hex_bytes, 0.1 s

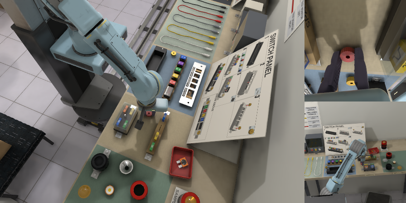R 7 698 332, 0 100 -1, -100 0 4, 23. Camera 715, 4 88 48, 100 -4 0

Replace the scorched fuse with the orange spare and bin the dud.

8018007817FF7FD7E2D04
